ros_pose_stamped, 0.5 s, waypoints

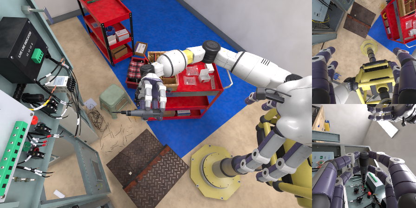R 785 -21 1365, -19 88 43, -8 -45 89, 23, tips 30 -24 234, 29 25 234, -29 25 234, -29 -25 234. L 463 69 1502, 0 0 -100, -25 -97 0, 202, tips 29 117 235, 29 -117 235, -29 -117 235, -29 117 235. Camera 783 249 1960, -1 -46 -89, -99 -12 7
right_pose: {position: {x: 0.7847, y: -0.0207, z: 1.3648}, orientation: {x: 0.102, y: -0.525, z: -0.845, w: 0.016}}
right_gripper: {position: 0.0232}
right_thumb: {thumb_x: 0.0296, thumb_y: -0.0239, thumb_z: 0.2335}
right_index: {index_x: 0.0295, index_y: 0.0248, index_z: 0.2338}
right_middle: {middle_x: -0.0295, middle_y: 0.0247, middle_z: 0.2337}
right_ring: {ring_x: -0.0295, ring_y: -0.0249, ring_z: 0.2337}
left_pose: {position: {x: 0.4625, y: 0.0692, z: 1.5015}, orientation: {x: 0.992, y: -0.124, z: 0.000, w: 0.002}}
left_gripper: {position: 0.2017}
left_thumb: {thumb_x: 0.0295, thumb_y: 0.1168, thumb_z: 0.2346}
left_index: {index_x: 0.0295, index_y: -0.1167, index_z: 0.2346}
left_middle: {middle_x: -0.0295, middle_y: -0.1167, middle_z: 0.2346}
left_ring: {ring_x: -0.0295, ring_y: 0.1168, ring_z: 0.2345}

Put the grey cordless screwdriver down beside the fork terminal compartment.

right_pose: {position: {x: 0.7502, y: -0.1922, z: 1.2992}, orientation: {x: 0.244, y: -0.707, z: -0.664, w: 0.003}}
right_gripper: {position: 0.0086}
right_thumb: {thumb_x: 0.0295, thumb_y: -0.0028, thumb_z: 0.2245}
right_index: {index_x: 0.0305, index_y: -0.0061, index_z: 0.2208}
right_middle: {middle_x: -0.0295, middle_y: -0.0072, middle_z: 0.2190}
right_ring: {ring_x: -0.0295, ring_y: 0.0069, ring_z: 0.2198}
left_pose: {position: {x: 0.4624, y: 0.0691, z: 1.5018}, orientation: {x: 0.992, y: -0.124, z: 0.000, w: 0.000}}
